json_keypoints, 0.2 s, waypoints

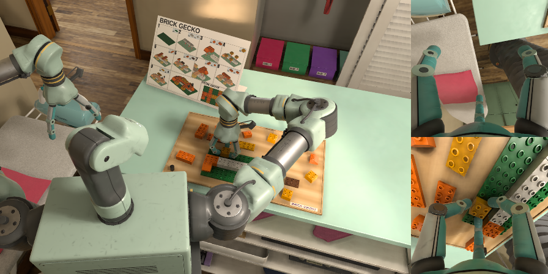R 448 -281 33, -3 0 -100, -94 35 2, 36, tips 0 -25 145, 24 12 146, -24 11 146. L 451 218 234, 0 0 -100, 0 -100 0, 142, tips 0 82 147, 71 -41 147, -71 -41 147. Base. Camera -279 -141 970, 65 -6 -76, -7 -100 2
{"right": {"points": [451.6, -280.7, 153.4, 474.8, -290.4, 32.7, 422.2, -270.8, 34.1], "thumb": [0.0, -24.7, 145.5], "index": [24.0, 12.2, 145.8], "middle": [-24.2, 10.9, 146.1]}, "left": {"points": [451.2, 218.2, 354.4, 451.0, 137.3, 234.3, 450.9, 299.4, 234.5], "thumb": [0.0, 82.0, 146.6], "index": [71.1, -41.0, 146.5], "middle": [-71.1, -41.0, 146.5]}, "base": [0.0, 0.0, 0.000]}

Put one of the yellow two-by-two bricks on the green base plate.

{"right": {"points": [451.3, -280.9, 154.3, 476.7, -291.3, 33.6, 420.0, -270.2, 35.1], "thumb": [0.0, -27.6, 145.5], "index": [25.7, 13.2, 145.9], "middle": [-25.9, 12.3, 146.2]}, "left": {"points": [451.1, 218.1, 354.5, 450.8, 137.2, 234.5, 450.7, 299.3, 234.6]}, "base": [0.1, 0.0, 0.000]}
